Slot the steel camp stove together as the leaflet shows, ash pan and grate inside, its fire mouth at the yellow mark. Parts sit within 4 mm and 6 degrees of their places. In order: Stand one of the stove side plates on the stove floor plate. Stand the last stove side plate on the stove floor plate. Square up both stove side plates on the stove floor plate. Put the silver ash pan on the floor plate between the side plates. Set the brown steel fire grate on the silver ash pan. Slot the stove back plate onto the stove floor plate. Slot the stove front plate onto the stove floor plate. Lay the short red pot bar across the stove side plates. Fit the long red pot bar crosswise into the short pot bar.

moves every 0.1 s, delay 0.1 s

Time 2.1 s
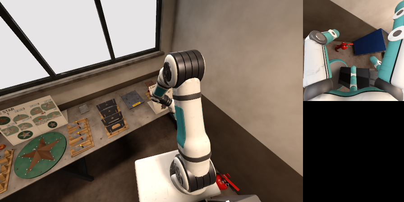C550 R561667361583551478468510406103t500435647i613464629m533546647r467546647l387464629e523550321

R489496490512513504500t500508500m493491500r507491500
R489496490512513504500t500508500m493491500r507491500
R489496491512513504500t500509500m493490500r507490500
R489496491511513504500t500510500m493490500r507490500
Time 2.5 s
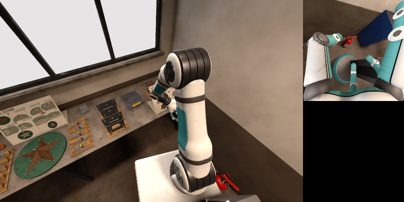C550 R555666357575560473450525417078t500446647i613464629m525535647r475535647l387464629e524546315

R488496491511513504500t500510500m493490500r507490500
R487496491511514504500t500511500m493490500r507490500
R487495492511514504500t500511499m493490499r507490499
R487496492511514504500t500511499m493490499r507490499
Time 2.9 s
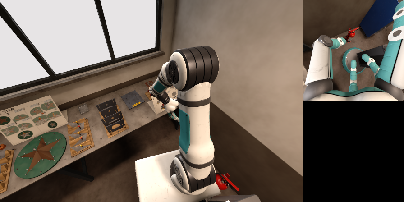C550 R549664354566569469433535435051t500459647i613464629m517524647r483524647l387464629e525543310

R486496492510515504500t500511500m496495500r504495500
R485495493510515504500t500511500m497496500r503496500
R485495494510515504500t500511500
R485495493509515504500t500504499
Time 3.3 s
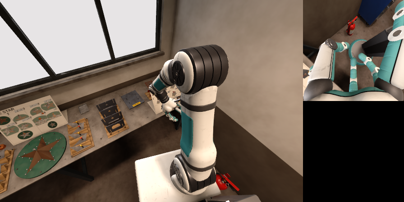C550 R541663351554577468418540459031t500472647i613464629m513518647r487518647l387464629e526540304

R485495493509515504500t500506497i499500501m495494497r505494497l501500501
R485494493509515505500t500501500i500500501m500499500r500499500l500500501
R485494493508515505500t500503501
R484494494508516504500m502502501r498502501
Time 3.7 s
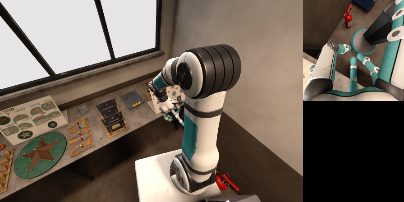C550 R533661349542585468409539484025t500476646i613463629m511515646r489515646l387463629e528537298

R483493495508516504500t500501500m500500499r500500499
R483493495507516505500t500509496i497501502m495493496r505493496l503501502
R483493495506516505500t500501500i500500499m500501500r500501500l500500499
R483492496506516505500t500500501i501500499l499500499
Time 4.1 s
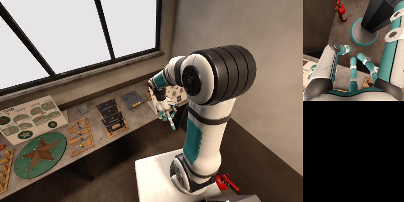C550 R525658347529591469407534512017t500482644i611464631m510513644r490513644l389464631e529535292

R483492496506517505500
R483492496506517505500
R483491496505516505500m501501501r499501501
R483490496505516505500
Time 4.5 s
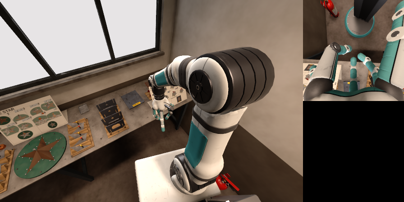C550 R516655346515595472411525538025t500479646i613464629m512517646r488517646l387464629e531534286

R482490497504517506500
R482490497504517506500
R483489498503517506500
R483488498503517506500
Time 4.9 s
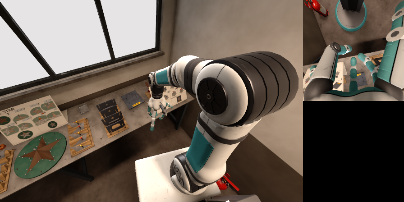C550 R507650345500597476423515562026t500479646i613464629m512517647r488517647l387464629e533533280

R483488498502517507500
R483488497502517507500
R483487498502517506500
R483487498501517507500
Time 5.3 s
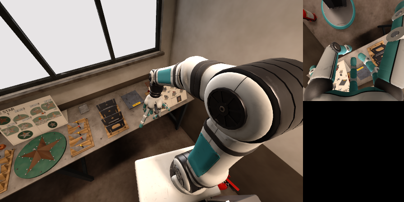C550 R498645345486597482441506580026t500479646i613464629m512517647r488517647l387464629e535532274

R483487499500516508500
R483486499500516507500
R484486499499517507500
R485486499499517508500
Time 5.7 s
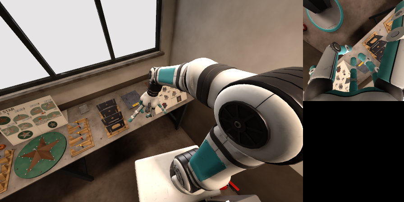C550 R489639345472595487463501593026t500479646i613464629m512517647r488517647l387464629e537532268

R487488499499514507500
R490492499499510506500
R494496499499506504500
hold
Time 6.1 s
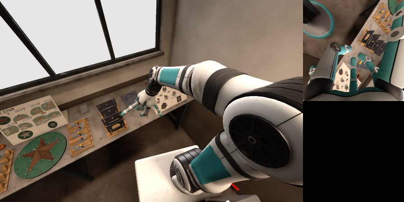C550 R484636345462592492479500598026t500479646i613464629m512517647r488517647l387464629e538532265

hold
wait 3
R503499500
hold
hold
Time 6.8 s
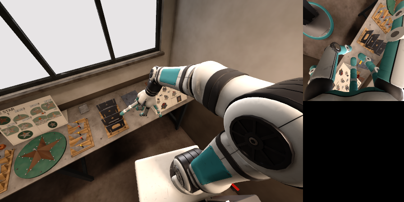C550 R484636345462592492479500598026t500479646i613464629m512517647r488517647l387464629e538532264

hold
B502500501
B508502504
B515504508
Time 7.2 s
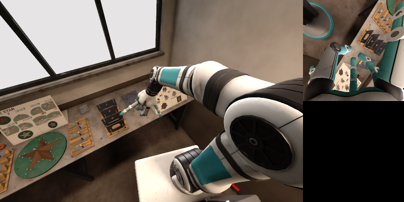C550 R484635345462592492479500598026t500479646i613464629m512517647r488517647l387464629e537532265

R500501502500501500500 B523505512
B530507516
R500500502500500500500 B536508520
R500500502 B541510522
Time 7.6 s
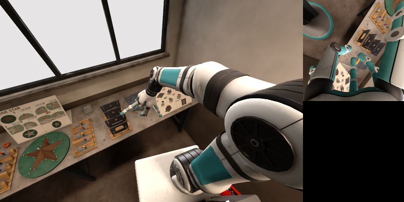C550 R484635345461592492480500598026t500479646i613464629m512517647r488517647l387464629e538532264

B545511525
B549512527
B552512528
B553513528
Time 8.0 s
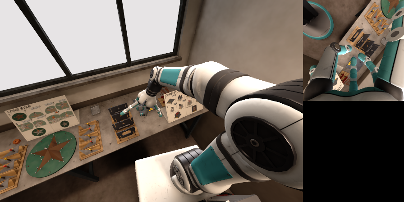C550 R484636345462592492480500598026t500479646i613464629m512517647r488517647l387464629e539532262

B553513529
B552513529
B550512527
B547511525
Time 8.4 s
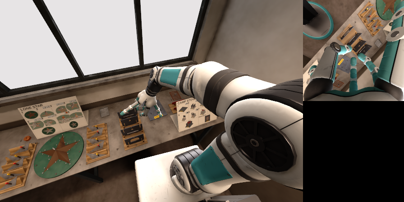C550 R485636345462592492480500598026t500479646i613464629m512517647r488517647l387464629e538532264

B543510524
B538509521
B532508517
B526506514
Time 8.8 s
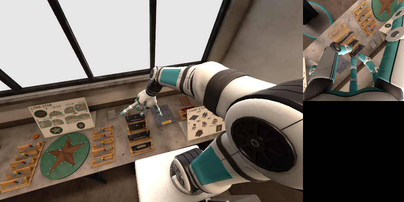C550 R485636345462592492480500598026t500479646i613464629m512517647r488517647l387464629e538532263

B519504511
B511503506
hold
hold
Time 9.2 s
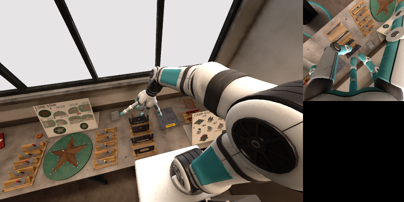C550 R485636345462592492480500598026t500479646i613464629m512517647r488517647l387464629e539532263

hold
hold
hold
hold
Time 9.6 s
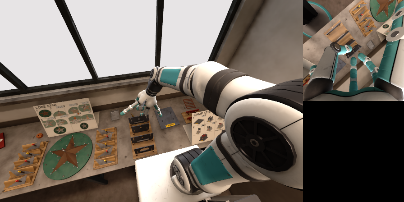C550 R484636345462592492480500598026t500479646i613464629m512517647r488517647l387464629e538532264

hold
hold
R501501500
R501504500e500505500
R502509500e500511499
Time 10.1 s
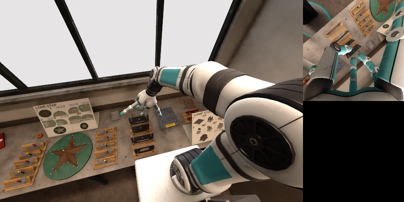C550 R484636345462592492480500598026t500479646i613464629m512517647r488517647l387464629e538532264

R502514499e500516499
R501518499e500519500
R501522500e500520501
R501524500e499520503
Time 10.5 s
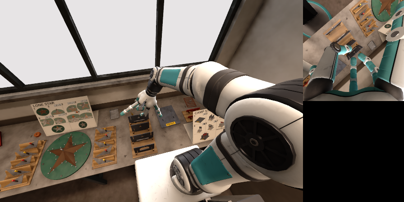C550 R484636345462592492480500598026t500479646i613464629m512517647r488517647l387464629e538532265

R501523500e499520502
R501520500e500520500
R502519500e500520500
R502518500e500520499
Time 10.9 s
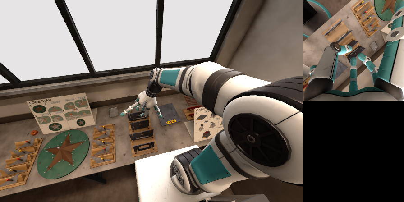C550 R484637345462592492480500598026t500479646i613464629m512517647r488517647l387464629e538532265

R501519500e500520499
R501520500e500520500
R501519500e500520500
R501519500e500520500
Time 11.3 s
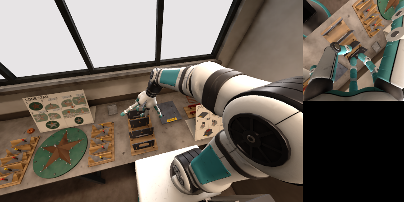C550 R484637345462592492480500598026t500479646i613464629m512517647r488517647l387464629e538532265

R502519499e500520499
R502520499e500520500
R501518500e500520500
R501518500e500520500
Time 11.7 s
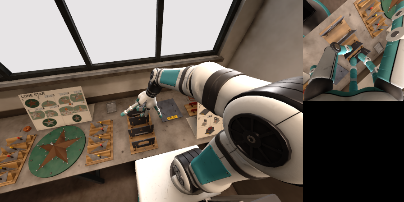C550 R484637345462592492480500598026t500479646i613464629m512517647r488517647l387464629e538532265

R501519500e500520500
R501519500e500520500
R501519500e500520500
R501519499e500520500
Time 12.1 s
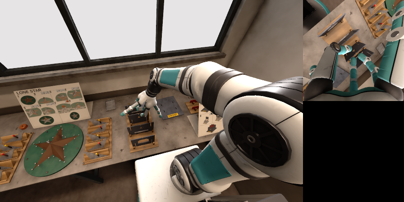C550 R484637345462592492480500598026t500479646i613464629m512517647r488517647l387464629e538532265

R501519499e500520499
R501519500e500520499
R502518500e500520499
R502516500e501520498
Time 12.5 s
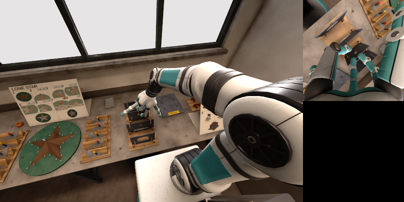C550 R484637345462592492480500598026t500479646i613464629m512517647r488517647l387464629e538531265

R501512500e501518497
R501506500e501511498
hold
hold
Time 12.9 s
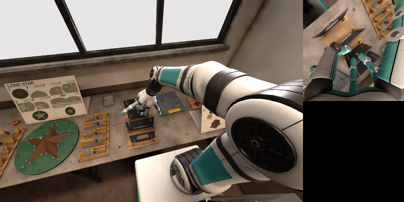C550 R485635345462592492480500598026t500479646i613464629m512517647r488517647l387464629e538532264

hold
hold
hold
R500508498t500502500m498498500r502498500
R500517496t500502499m499498499r501498499
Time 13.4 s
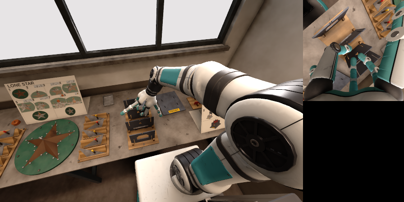C550 R484637345462592492480500598025t500479646i613464629m512517647r488517647l387464629e538532265

R499523495t500510495i496501503m494492495r506492495l504501503
R499526495500500500500t500502500i500499500m499498500r501498500l500499500
R498527496t500504498i499500501m497496498r503496498l501500501
R498524497t500510494i496501504m494492495r506492495l504501504
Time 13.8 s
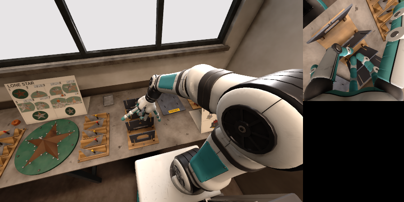C550 R483648343462592492480500598015t500485645i612463630m509513645r491513645l388463630e536532270

R498519498t500498502i501500500m501501501r499501501l499500499
R499515499t500502500i499500501m499498499r501498499l501501501
R499513499t500492505i503499497m503505504r497505504l497499498
R499510499l497499497
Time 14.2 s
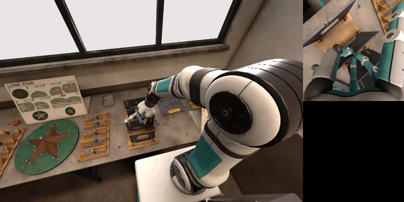C550 R482656342462592492480500598010t500487644i611464631m508510644r492510644l390464632e534532275

R500505499l497499497
Rt500499501
R501500500
Rt500501500m499499500r501499500
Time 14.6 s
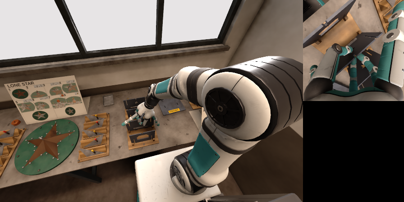C550 R482657342462592492480500598017t500483646i611464631m510513647r490513647l388463629e534532276

Rt500504500m497496500r503496500
Rt500505500
Rt500505500m497496500r503496500
Rt500505500m497496500r503496500
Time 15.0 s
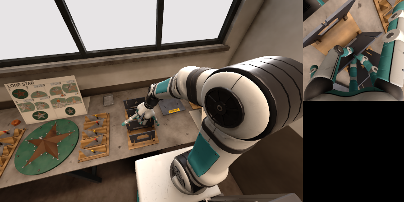C550 R482657342462592492480500598008t500488647i611464631m507510647r493510647l388463629e534532276

Rt500505500m496496500r504496500
Rt500505500m495495501r505495501
Rt500501499m495494501r505494501
Rt500510493i500501500m493491492r507491492l502501502
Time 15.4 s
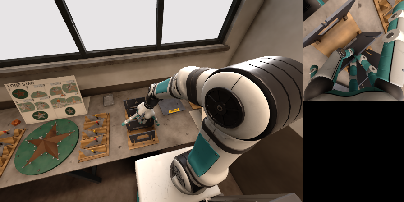C550 R482657342462592492480500598003t500491648i611464631m507508650r493508650l388463629e533532276

Rt500519486i497501503m488484484r512484484l506502505
Rt500525481i494502505m485481479r515481479
Rt500524482i494502505m485482482r514482482l506502505
Rt500524483i494502505m485481483r515481483l506502505
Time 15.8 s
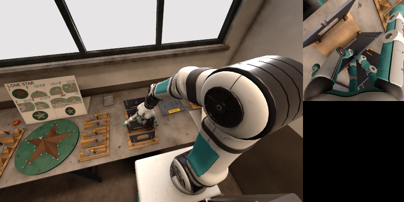C550 R482658342462592492480500598000t500492645i606466636m506506647r494506647l393465634e534532277

R502494499i494502505r514481484l506502505
R502490500l506502504
R501486500m487480483l506502504
R501483500l506502504
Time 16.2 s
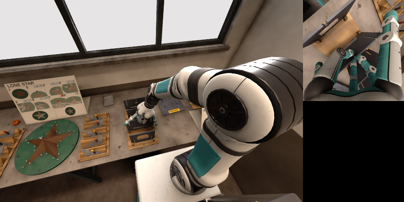C550 R482656342462592492480500598000t500493646i600467640m504507647r495507647l400467639e534532275

R502479500m488480483l507502504
R502480499
R502487499
Rr512481485l503501502
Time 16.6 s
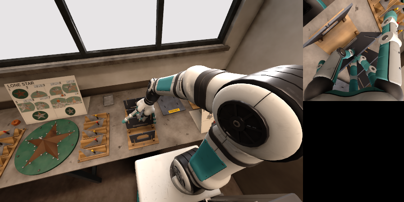C550 R482648342462592492480500598000t500493646i600468640m505507647r496507647l407470643e536532270

hold
hold
R502488500500501500500
R503478501500503500500t500524482m488480484r511480485l499500499
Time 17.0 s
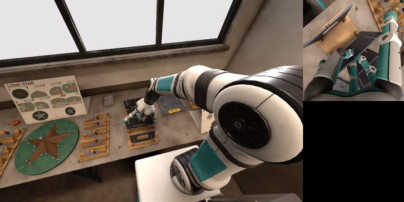C550 R482647342462592492480500598000t500493646i600468640m505507647r495507647l409470645e537532268

R507467504500506500500
R512460509500509500500
R520459516500511500500m489479484l502500500
R526463522500513500500
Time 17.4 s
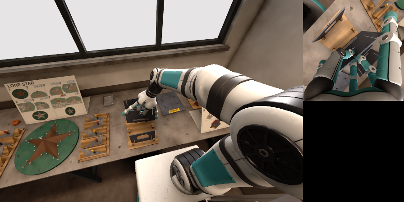C550 R487632347461592497493500600000t500493645i600468640m505507647r496507647l408470644e539532260

R530471527499515500500
R532479528500516500500
R531486527500517500500
R530491525500517500500r509480485l501501501
